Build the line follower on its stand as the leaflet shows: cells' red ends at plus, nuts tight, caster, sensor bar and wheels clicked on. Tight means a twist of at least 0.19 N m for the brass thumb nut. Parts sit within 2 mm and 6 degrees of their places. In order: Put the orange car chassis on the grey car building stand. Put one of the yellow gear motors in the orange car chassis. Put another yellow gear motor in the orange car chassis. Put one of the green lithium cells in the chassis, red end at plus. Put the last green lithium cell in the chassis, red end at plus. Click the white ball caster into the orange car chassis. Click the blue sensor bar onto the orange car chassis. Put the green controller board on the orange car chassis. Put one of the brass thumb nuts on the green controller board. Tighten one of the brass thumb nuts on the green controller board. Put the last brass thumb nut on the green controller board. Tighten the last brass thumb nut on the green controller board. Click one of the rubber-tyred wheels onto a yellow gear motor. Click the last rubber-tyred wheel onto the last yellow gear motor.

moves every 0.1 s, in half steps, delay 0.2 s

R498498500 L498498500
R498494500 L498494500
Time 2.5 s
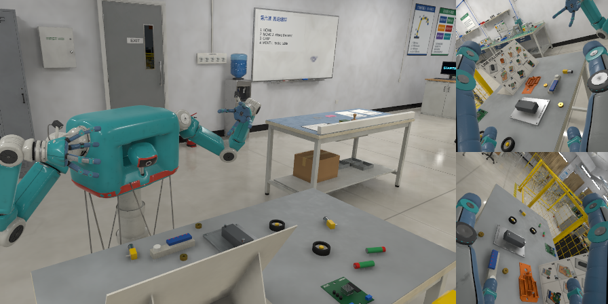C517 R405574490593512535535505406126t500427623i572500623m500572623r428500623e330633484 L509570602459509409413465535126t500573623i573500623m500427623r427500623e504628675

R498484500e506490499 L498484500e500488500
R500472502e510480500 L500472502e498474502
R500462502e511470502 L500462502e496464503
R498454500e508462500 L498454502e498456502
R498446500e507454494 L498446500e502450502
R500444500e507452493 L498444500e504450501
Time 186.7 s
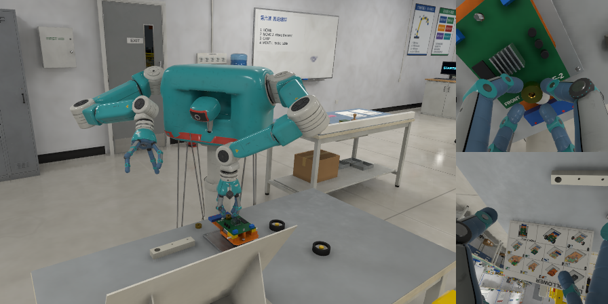C517 R433591509505579438595477479096t500445623i596500609m500555623r407500612e367561574 L504635516501600500430501428030t500522623i522500623m500479623r479500623e558544488

L500502502
hold
hold
Lt500496500i497500500m500505500r504500500
Lt500491500i493500500m500509500r509500500
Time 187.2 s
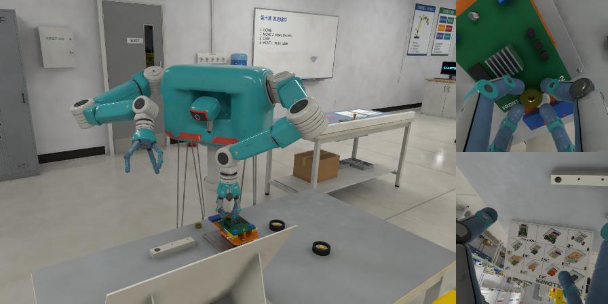C517 R433591509505579438595477479096t500445623i596500609m500555623r407500612e367561574 L504636516501600500430501428030t500522623i520500623m500479623r479500623e557544488

Lt500494498i491500497m500510496r509500497
Lt500487493i480500489m500520488r519500489
Lt500481487i471500479m500530478r528500479
Lt500480487i471500479m500530478r529500479
L500496500500504502500m500529480
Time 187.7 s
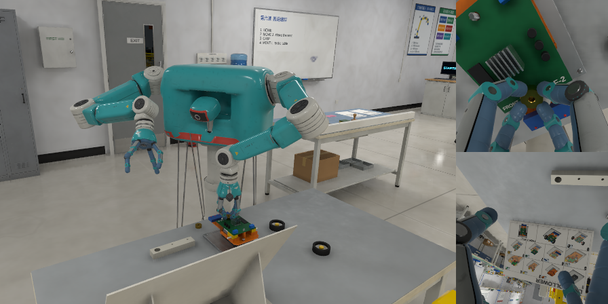C517 R433591509505579438595477479096t500445623i596500609m500555623r407500612e367561574 L504636516501600500430501428019t500516622i516500622m500483622r484500622e558544488

L500496500500518502500r528500481
L500496500502532500500
L498496500502540500500i473500481
L498496500500542502500
L500498502500542502500
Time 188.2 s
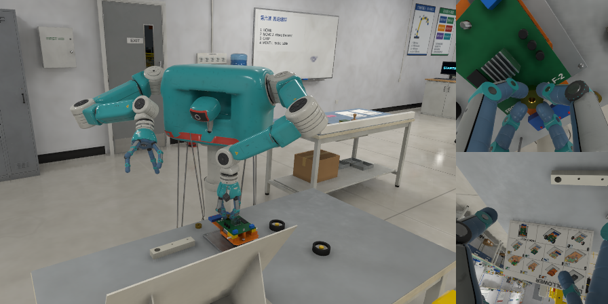C517 R433591509505579438595477479096t500445623i596500609m500555623r407500612e367561574 L504636516501600500418501443017t500514621i514500620m500484622r484500622e556542488

L500502500500540500500t500487492i474500482m500526482r526500482
L500502500502542500500
L500502500500540500500
L500504500500530500500
L500504500500520500500
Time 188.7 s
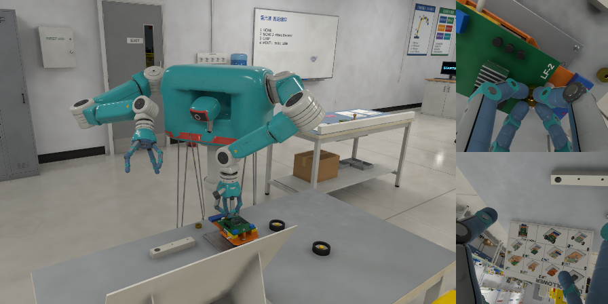C517 R433591509505579438595477479096t500445623i596500609m500555623r407500612e367561574 L504636516501600500402501478012t500511619i514500621m500486621r486500621e554539487

L500504500500516500500
L500504500500518500500t500487491i473500481m500527481r526500481
L500504500500518500500
L500504500500516500500
hold
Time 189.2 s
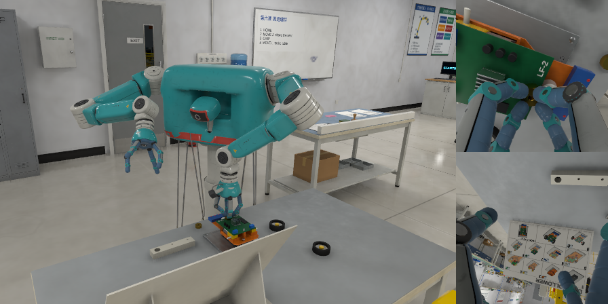C517 R433591509505579438595477479096t500445623i596500609m500555623r407500612e367561574 L504636517501600500401501490012t500511619i515500621m500486621r486500621e552537487

hold
L500498500500500500500
hold
hold
hold
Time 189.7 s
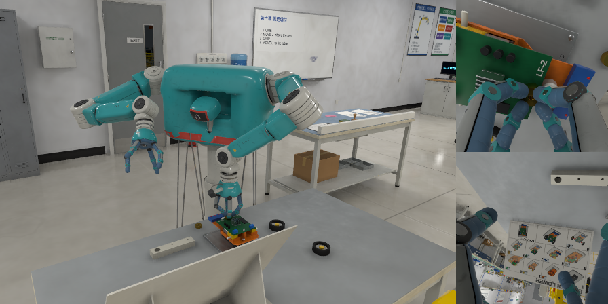C517 R433591509505579438595477479096t500445623i596500609m500555623r407500612e367561574 L504635517501600501400501491012t500511619i515500621m500486621r486500621e552537487

L500498502500500500500
hold
hold
hold
L500498502500500500500
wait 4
Lt500489493i476500484m500524484r523500484
Lt500499498i489500493m500511493r511500493
Lt500510502i505500500m500495500r494500500
Lt500515504i511500502m500488502r488500502
Lt500516505i513500503m500486503r486500503
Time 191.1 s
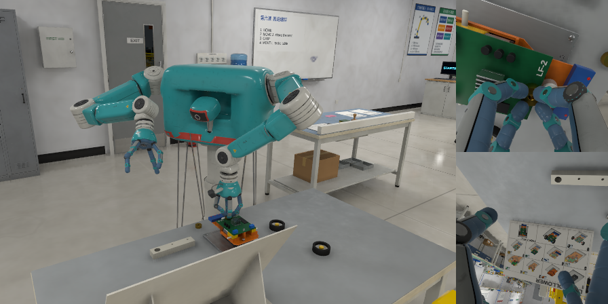C517 R433591509505579438595477479096t500445623i596500609m500555623r407500612e367561574 L504636517501600500400501491017t500515620i515500620m500485621r485500620e552537487

Lt500508502m500490502r490500502
Li504500501m500496501r496500501
hold
L500492500500502500500
L500484500500506500500
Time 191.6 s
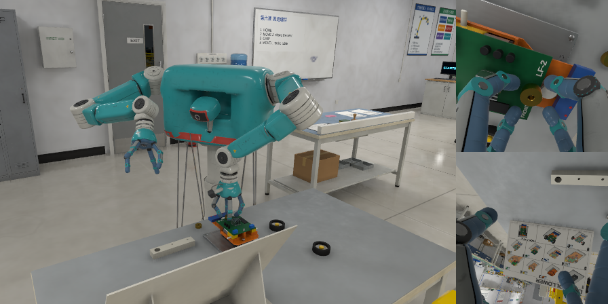C517 R433591509505579438595477479096t500445623i596500609m500555623r407500612e367561574 L504636517501600501400501491040t500526623i526500623m500473623r473500623e552537487

L500482500500484502500t500496500i495500500m500505500r505500500
L500488500500444500500
L502494502500414500500t500499500i499500499m500502499r501500499
L502498502500404500500t500496499i493500498m500507498r507500498
L500498500498424500500t500498500i499500500m500501500r501500500
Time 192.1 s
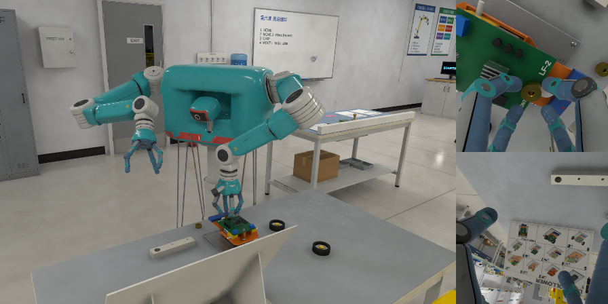C517 R433591509505579438595477479096t500445623i596500609m500555623r407500612e367561574 L504633516501600501409501458033t500523623i523500623m500477623r477500623e555538487

L500496500498462500500t500496499i494500498m500506498r506500498
L500496502t500493498i490500496m500511496r510500496
Lt500501501i502500501m500498501r499500501
Lm500495502
L500498502
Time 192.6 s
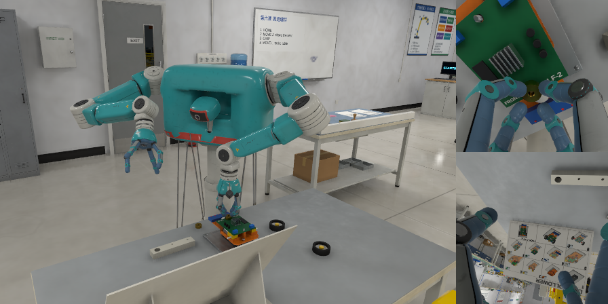C517 R433591509505579438595477479096t500445623i596500609m500555623r407500612e367561574 L504633516500600501429501429019t500518622i515500620m500486621r485500620e558542487

L500502502
L500506502
L500508502r499500500
L502506502
L502504502
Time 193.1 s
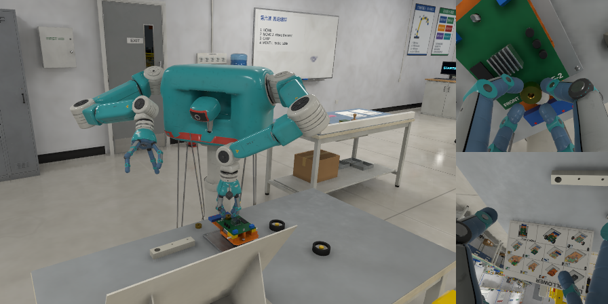C517 R433591509505579438595477479096t500445623i596500609m500555623r407500612e367561574 L504635516500600501429501429030t500522623i522500623m500479623r479500623e558543488

L500502502
L500500502
hold
Lt500495500i497500501m500504500r504500500
Lt500490500i492500500m500509500r509500500
Lt500493497i491500496m500510496r510500496
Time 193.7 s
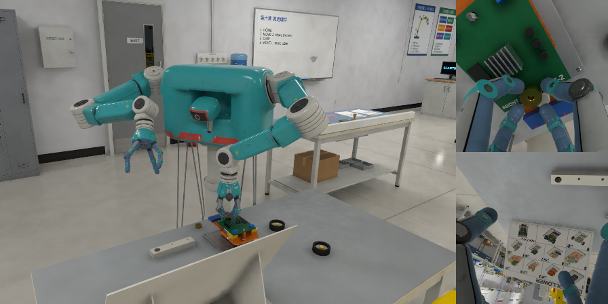C517 R433591509505579438595477479096t500445623i596500609m500555623r407500612e367561574 L504636517501600500429501430030t500522623i520500623m500478623r479500623e558544488

Lt500487492i480500489m500520489r520500489
Lt500482487i472500481m500527481r527500481
Lt500482489i473500483m500526483r526500483
L500496502500502500500i474500483
L500498502500516500500i472500481m500527482r525500483
